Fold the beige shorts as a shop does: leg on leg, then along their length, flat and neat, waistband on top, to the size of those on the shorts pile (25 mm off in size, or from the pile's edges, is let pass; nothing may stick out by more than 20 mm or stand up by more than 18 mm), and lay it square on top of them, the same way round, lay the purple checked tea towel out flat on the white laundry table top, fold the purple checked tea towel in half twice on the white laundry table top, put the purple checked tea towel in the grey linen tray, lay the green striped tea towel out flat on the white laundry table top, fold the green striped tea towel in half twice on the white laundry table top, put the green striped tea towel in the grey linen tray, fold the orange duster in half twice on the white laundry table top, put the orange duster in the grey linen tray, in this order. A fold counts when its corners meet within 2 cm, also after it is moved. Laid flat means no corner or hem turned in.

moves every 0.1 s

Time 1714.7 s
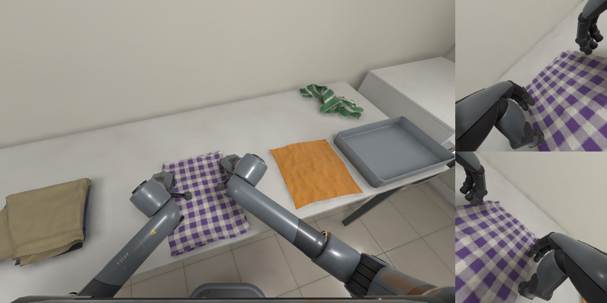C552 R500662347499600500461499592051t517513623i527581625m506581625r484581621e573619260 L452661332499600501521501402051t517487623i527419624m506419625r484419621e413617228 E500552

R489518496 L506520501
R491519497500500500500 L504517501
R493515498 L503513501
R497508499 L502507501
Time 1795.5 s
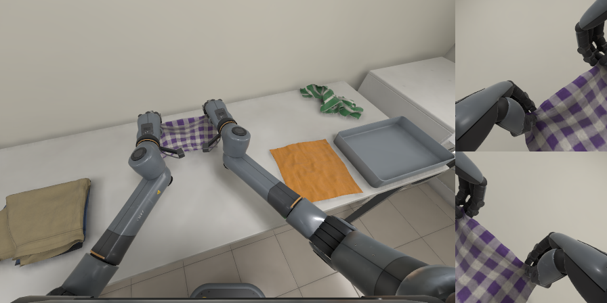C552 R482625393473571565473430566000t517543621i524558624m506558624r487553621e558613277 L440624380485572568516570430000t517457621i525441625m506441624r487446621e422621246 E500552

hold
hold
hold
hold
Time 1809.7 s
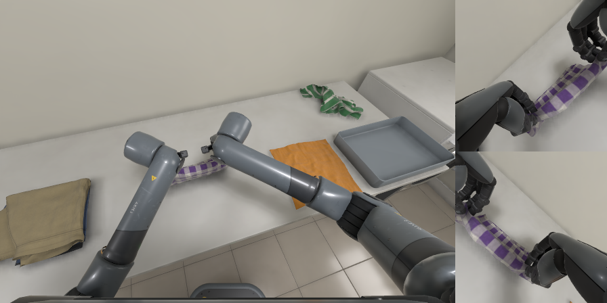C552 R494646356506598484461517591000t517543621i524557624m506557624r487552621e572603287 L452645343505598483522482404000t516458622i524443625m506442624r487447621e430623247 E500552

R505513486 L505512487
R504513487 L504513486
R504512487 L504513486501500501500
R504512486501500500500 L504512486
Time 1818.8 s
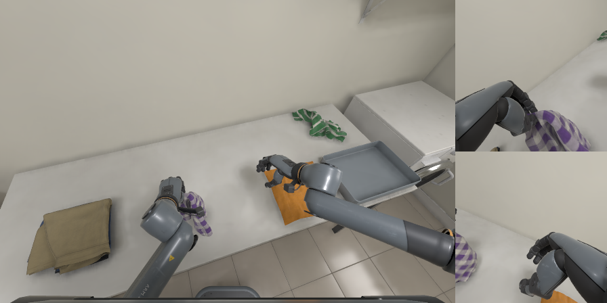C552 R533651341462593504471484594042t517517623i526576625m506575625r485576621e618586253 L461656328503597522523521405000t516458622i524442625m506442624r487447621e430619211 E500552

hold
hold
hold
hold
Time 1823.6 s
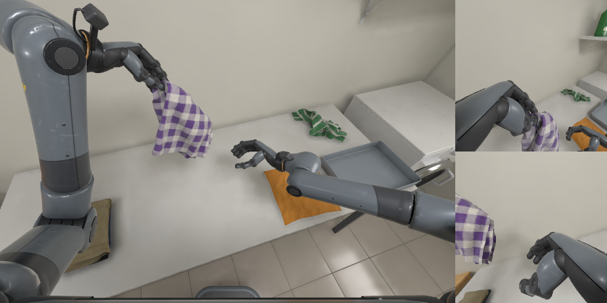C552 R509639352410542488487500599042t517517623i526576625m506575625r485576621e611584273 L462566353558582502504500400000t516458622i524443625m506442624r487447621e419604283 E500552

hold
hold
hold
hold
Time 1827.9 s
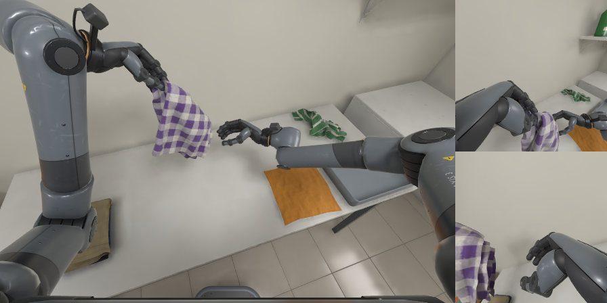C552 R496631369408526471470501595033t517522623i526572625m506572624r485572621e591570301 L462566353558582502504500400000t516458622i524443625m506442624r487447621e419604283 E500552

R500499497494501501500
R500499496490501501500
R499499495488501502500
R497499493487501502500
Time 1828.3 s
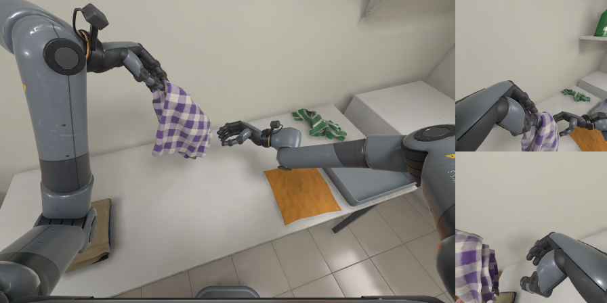C552 R496631368407520469471513595033t517522623i526572625m506572624r485572621e591568301 L462566353558582502504500400000t516458622i524443625m506442624r487447621e418604283 E500552

R495499493487502502500t500499500
R494500494487502502500
R493500494487501502500e496492504
R492499494487501502500e495491505
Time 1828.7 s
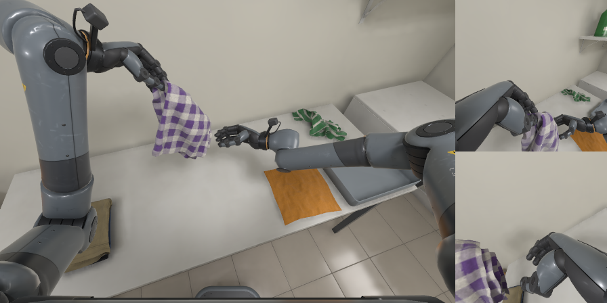C552 R494630365406510468473531591034t517521623i526572625m506572624r485572621e591565302 L462566353557582502504500400000t516458622i524443625m506442624r487447621e418604283 E500552

R491499494487502502500i500501500m500501500r500501500
R490500495487502502500
R490501495488501502500
R489500494492501501500
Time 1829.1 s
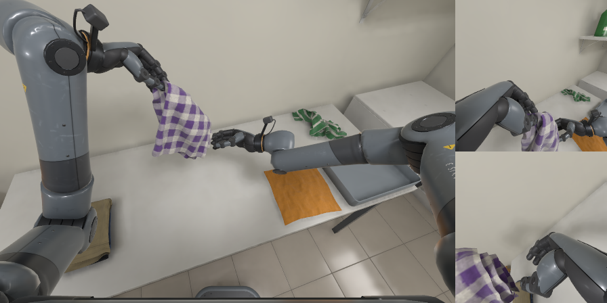C552 R490630362405501469473547584035t517521623i526573625m506573624r485573621e589564304 L462566353558582502504500400000t516458622i524443625m506442624r487447621e419604283 E500552

R487499494
R486499495
R486500495
R489500496
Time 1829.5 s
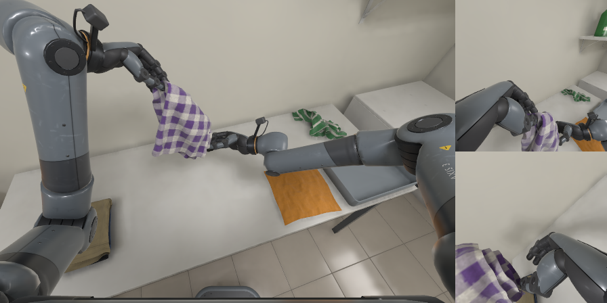C552 R483630360405500470474549583035t517521623i526573625m506573624r485573621e588565304 L462566353557582502504500400000t516458622i524443625m506442624r487447621e418604283 E500552

R492500497
hold
hold
hold
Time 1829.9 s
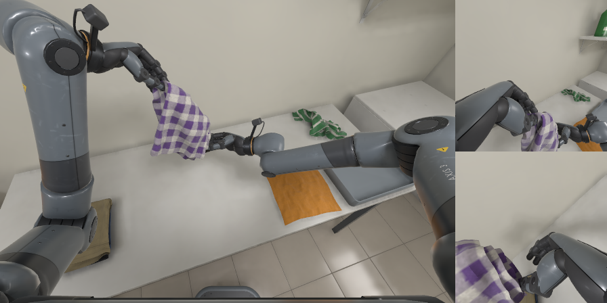C552 R481630360405500470474549583035t517521623i526573625m506573624r485573621e587566304 L462566353558582502504500400000t516458622i524443625m506442624r487447621e419604283 E500552

hold
hold
hold
hold
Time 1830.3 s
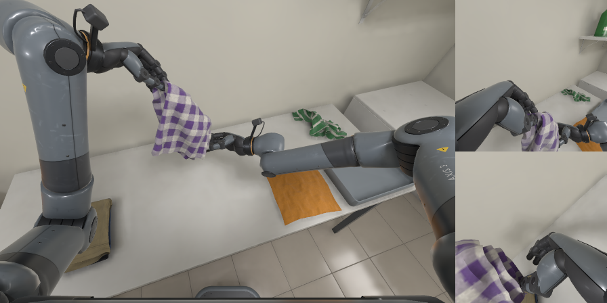C552 R481630360405500470474549583035t517521623i526573625m506573624r485573621e587566304 L462566353558582502504500400000t516458622i524443625m506442624r487447621e419604283 E500552

hold
hold
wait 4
R499500500
R497500500
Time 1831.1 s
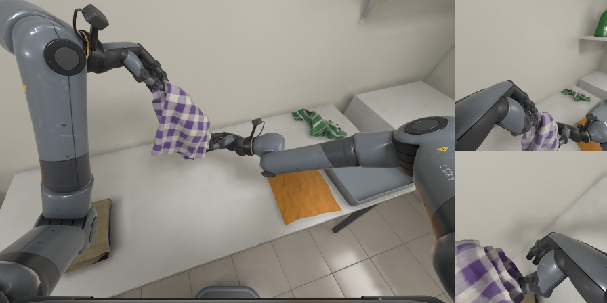C552 R481630360405500470474549583035t517521623i526573625m506573624r485573621e587566304 L462566353558582502504500400000t516458622i524443625m506442624r487447621e419604283 E500552

R496500500
R496500500
R496500500
R495499499
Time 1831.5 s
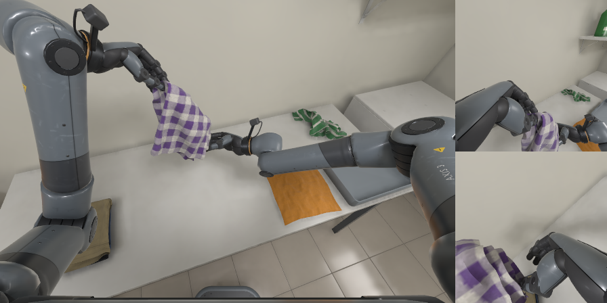C552 R480630360405500470474549583035t517521623i526573625m506573624r485573621e586567305 L462566353558582502504500400000t516458622i524443625m506442624r487447621e419604283 E500552

R495498499
R496498499
R496497500
R496497500
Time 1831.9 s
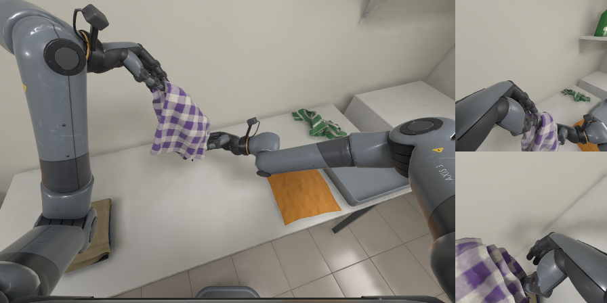C552 R478629360405500470474549583035t517521623i526573625m506573624r485573621e586567305 L462566353558582502504500400000t516458622i524443625m506442624r487447621e419604283 E500552

R496497499
R496498499
R495498499
R495498500
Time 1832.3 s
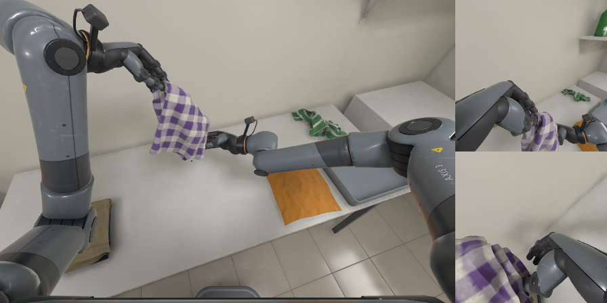C552 R476628359405500470474549583035t517521623i526573625m506573624r485573621e585568305 L462566353558582502504500400000t516458622i524443625m506442624r487447621e419604283 E500552

R496498500
R496498500
R496498499
R496498499
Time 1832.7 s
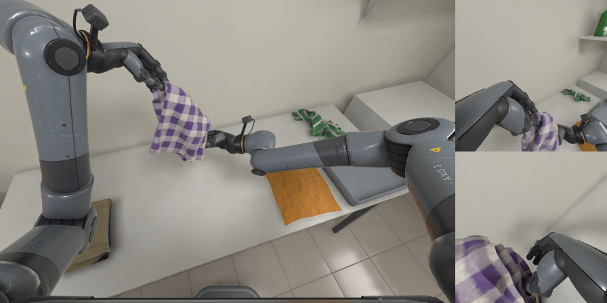C552 R474627359405500470474549583035t517521623i526573625m506573624r485573621e585568305 L462566353558582502504500400000t516458622i524443625m506442624r487447621e419604283 E500552

hold
R498499499
hold
hold
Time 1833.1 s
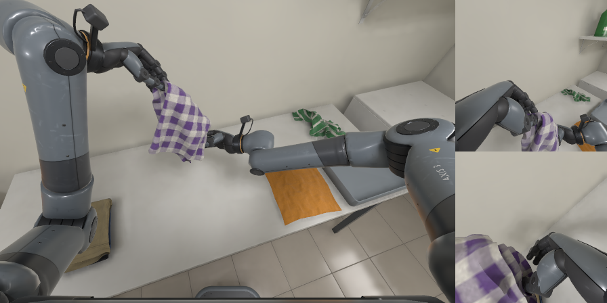C552 R473627359405500470474549583035t517521623i526573625m506573624r485573621e584568305 L462566353558582502504500400000t516458622i524443625m506442624r487447621e419604283 E500552

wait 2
Rr500496500
R500499499t500505500i500497500m500499500r501494500
R500499498t500502500i500498500m500498500r500498500
R500499498t500504500i500495500m500495500r500495500
R500499498t500503500i500495500m500495500r500496500
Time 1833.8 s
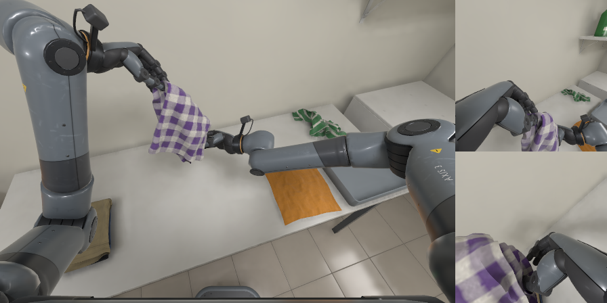C552 R473627359405500470474549583031t517524623i526571625m506572624r485569621e585568305 L462566353558582502504500400000t516458622i524443625m506442624r487447621e419604283 E500552

Rt500506500m500493500r500495500
R500499499t500503500i500495500r500495500
R500499498t500505500i500495500m500495500r500495500
R499499498i500495500m500495500r500494500
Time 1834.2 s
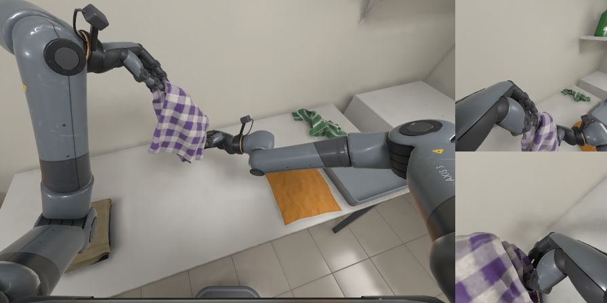C552 R473626358405500470474549583019t517529623i525564625m506564625r486562621e585568304 L462566353558582502504500400000t516458622i524443625m506442624r487447621e419604283 E500552

R499499498i500495500m500495500r501494500
R500499498t500503500i500495500m500495500r501494500
R500499498t500504500i500495500m500495500r501494500
R500499499i500495500m500495500r501494500
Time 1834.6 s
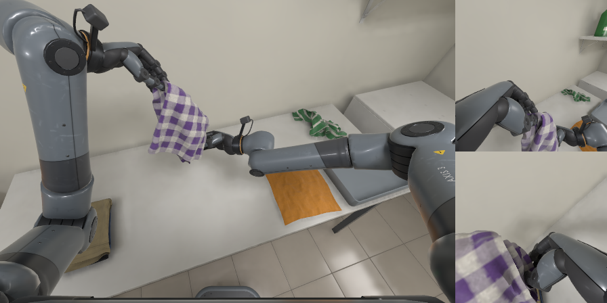C552 R472626357405500470474549583009t517533623i525558625m506558625r487555621e586569304 L462566353558582502504500400000t516458622i524443625m506442624r487447621e419604283 E500552

Rt500504500i500495500m500495500r501494500
Rt500504500i499495500m500495500r501494499
Rt500504500i499494500m500495500
Rt500504500i499494499m500495500
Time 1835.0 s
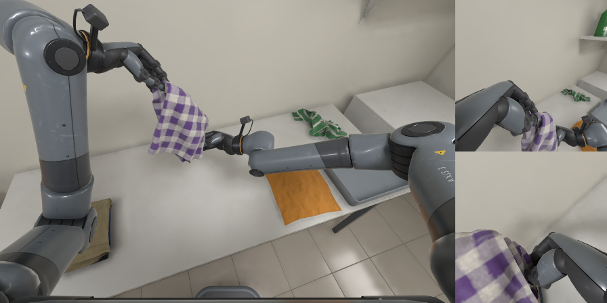C552 R472626357405500470474549583000t517537624i524553625m506552625r487548621e586569304 L462566353558582502504500400000t516458622i524443625m506442624r487447621e419604283 E500552

Rt500505500i499494499m500495500
Rt500506500
Rt501510497i499493498m500496498
Rt502522492i499486495m500492496
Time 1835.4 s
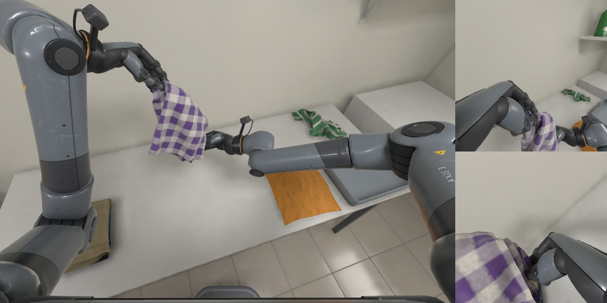C552 R472626357405500470474549583000t516537625i524551625m506549626r487548621e586569304 L462566353558582502504500400000t516458622i524443625m506442624r487447621e419604283 E500552

Rt504532485i498480491m500489494
Rt505533485
hold
Rt506531486
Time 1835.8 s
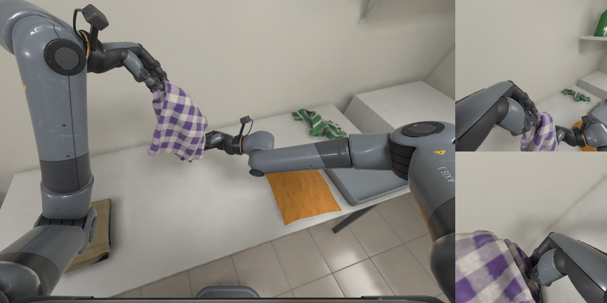C552 R472626357405500470474549583000t514538624i524549624m506549626r487548621e586569304 L462566353558582502504500400000t516458622i524443625m506442624r487447621e419604283 E500552

hold
hold
hold
hold
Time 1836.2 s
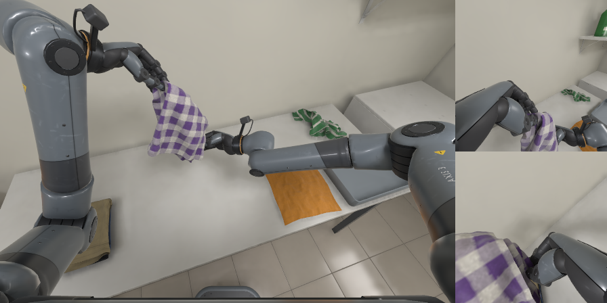C552 R472626357405500470474549583000t514538624i524548624m506550626r487548621e586569304 L462566353558582502504500400000t516458622i524443625m506442624r487447621e418604283 E500552

hold
hold
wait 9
R505497504503499500500 L499500499500500499500e496500498
R511493508506498499500 L498501499500499498500e492500495
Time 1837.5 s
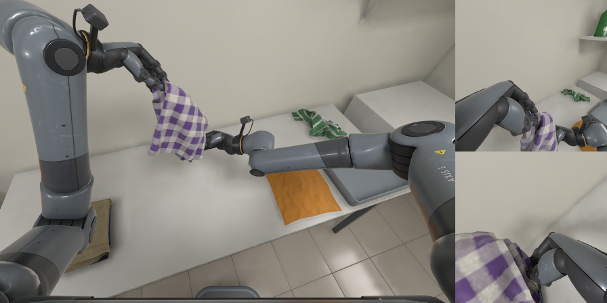C552 R473626357405500470474549583000t514539624i524548624m506550626r487548621e586568304 L462566353558582502504500400000t516458622i524443625m506442624r487447621e418604282 E500552

R517488512509497498500 L497501498500498497500e491502492
R521484514511496499500 L497502498501498496500e493503491
R522482515513496499500 L496503497501498496500
R521482514514496498500 L496504497500498496500
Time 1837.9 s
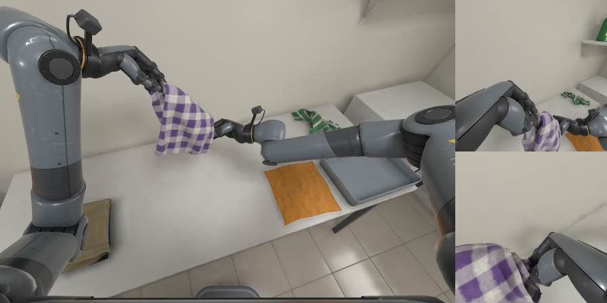C552 R482619364406508466470534589000t514539624i524548624m506550626r487547621e588560305 L461567352562578505507500400000t516458622i524443625m506442624r487447621e415606279 E500552

R519482512513496498500 L496505497500498496500
R518481512513496499500 L496505497501498496500
R515479510513496499500 L496505497501498496500
R511479507513496498500 L495506497500498496500
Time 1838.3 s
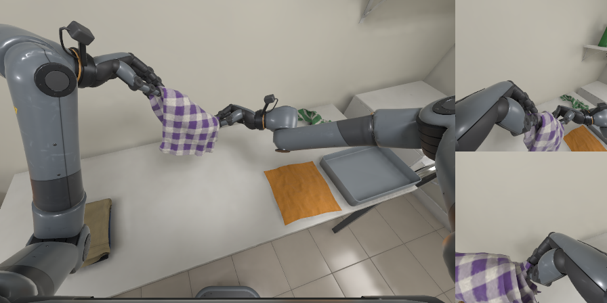C552 R489612368409517463466519592000t514539624i524548624m506550626r487547621e591555304 L460568351566575507510500401000t516458622i524443625m506442624r487447621e416609274 E500552

R507479505513497498500 L495506497500498496500
R505478503512497499500 L495507497500498496500
R502476500509498497500e505481497 L496507496
R501475499505500494500e505475497 L495508496
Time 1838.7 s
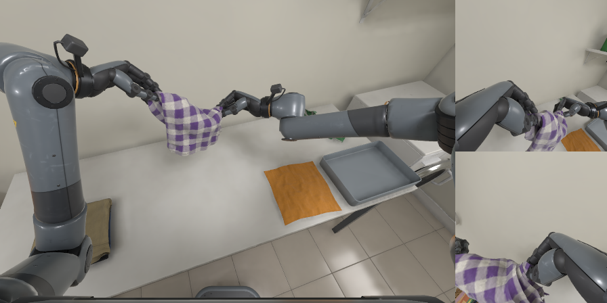C552 R492602370411528463462502593000t514539624i524548624m506550626r487547621e593549303 L457572350570571509513500401000t516458622i524443625m506442624r487447621e417612269 E500552

R500474498503502492500 L494509496
R499473498503502492500 L493510495
R499472497503502493500 L493511494
R500470497503502493500 L493512495
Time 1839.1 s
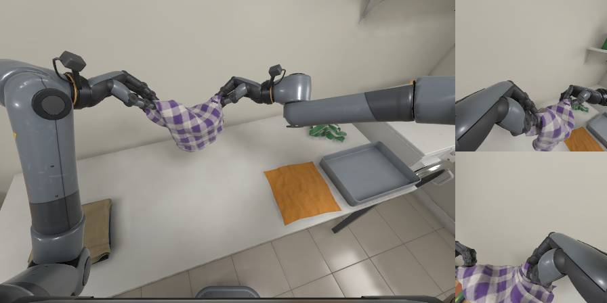C552 R492591370414540467465502594000t514539624i524548624m506550626r487547621e596538301 L454577348570571509513500401000t516458622i524443625m506442624r487447621e417615264 E500552

R500470497503501492500 L494513495
R500471497503501492500 L494514495
R500471496504502493500 L495514496
R500472496504502493500 L496514497
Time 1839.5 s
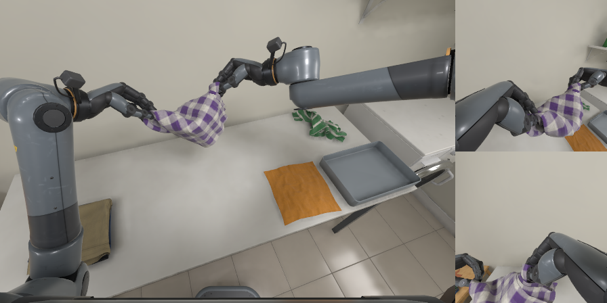C552 R493580369418550471468501595000t514539624i524548624m506550626r487547621e596525297 L452582347570571509513500401000t516458622i524443625m506442624r487447621e418617257 E500552

R500473496503501493500 L498514497500499499500
R499474495502500493500 L500514497501497498500
R497475494502500493500 L503515498501496496500
R493476492502500494500 L506516499501494495500
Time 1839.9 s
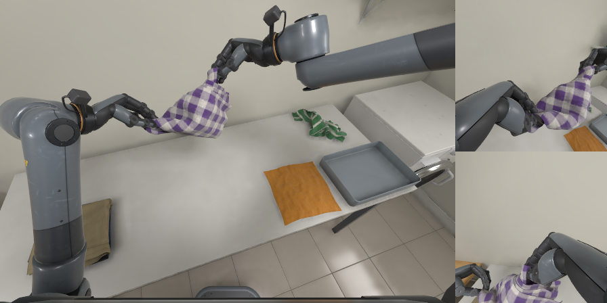C552 R492567367424561476470500595000t514539624i524548624m506550626r487547621e593511292 L452589346572568512517500401000t516458622i524443625m506442624r487447621e421620250 E500552

R489477490502500494500 L509517499502494494500
R487477488502500494500 L510516500502494494500
R488480489502500494500 L510515501501494495500e509505481
R489483490501499495500 L510514501501495495500e500503482
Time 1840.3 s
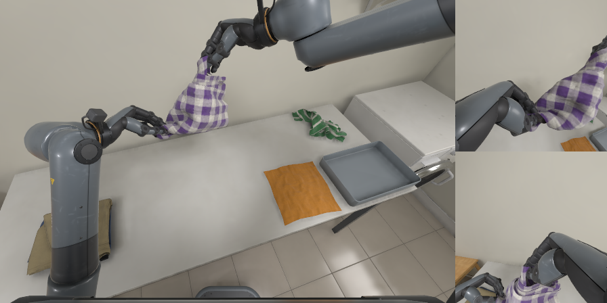C552 R487558363430568478470500595000t514539624i524548624m506550626r487547621e586499287 L456596346576561521526500403000t516458622i524443625m506442624r487447621e427623241 E500552

R491487492501500496500 L507511501501496496500e500501486
R493490495501500497500 L505508501
R497495498 L503504500500499499500
hold
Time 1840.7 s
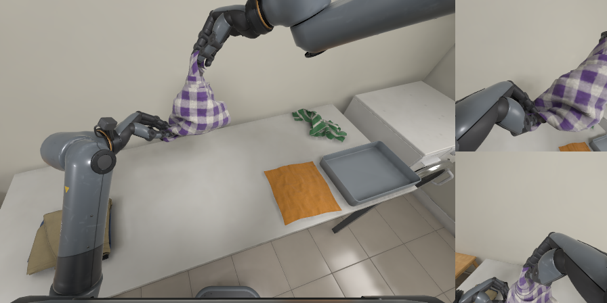C552 R485553360433571479470500595000t514540624i524548624m506550626r487547621e582493284 L459599347578558524530500405000t516458622i524443625m506442624r487447621e428623236 E500552

hold
L501500501
hold
hold
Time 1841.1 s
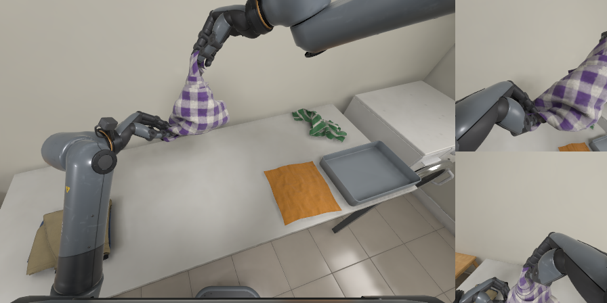C552 R485554360433571478470500595000t514540624i524548624m506550626r487547621e582493283 L459599347578557524530500405000t516458622i524443625m506442624r487447621e428623236 E500552

hold
hold
hold
hold
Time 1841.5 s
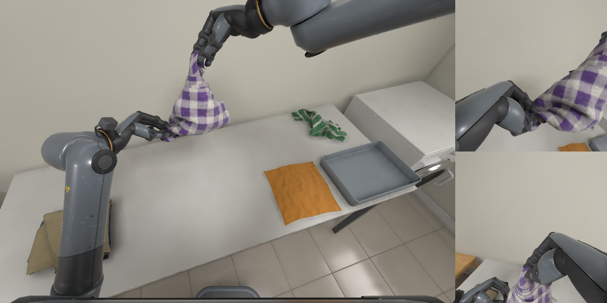C552 R485553360433571478470500595000t514540624i524548624m506550626r487547621e582493284 L459599347578557524530500405000t516458622i524443625m506442624r487447621e428623236 E500552

hold
hold
hold
Lt504478490m500508497
Lt503489495i499507497m500501499r499494500
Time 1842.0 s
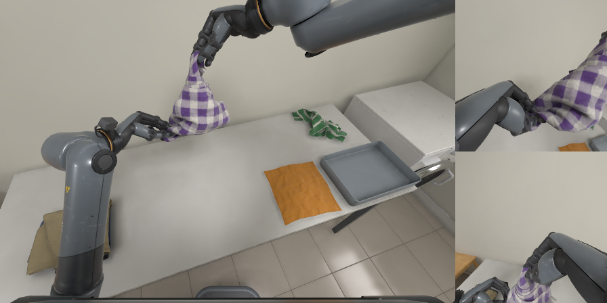C552 R485554360433571478470500595000t514540624i524548624m506550626r487547621e582493284 L459599347578557524530500405000t516458622i524443625m506442624r487447621e428623236 E500552

Lt501510501i501491500m500489500r499487500
Lt501525502i502481500m500485500r498477500
Lt500529502i502479500m500486500
Lt500521501m500488500
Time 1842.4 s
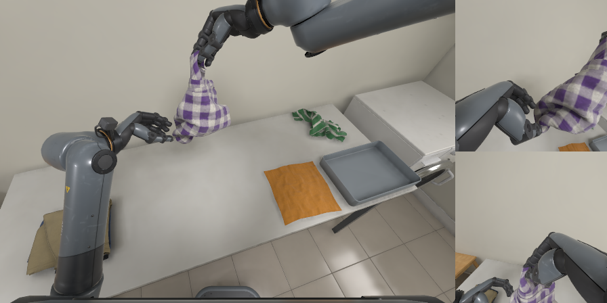C552 R485553360433571478470500595000t514540624i524548624m506550626r487547621e582493283 L459599347578558524530500405038t517480624i526425624m506427624r485426622e428623236 E500552

Lt500509500m500493500r499494499
Lt500502500i500499500
hold
Lr500499500
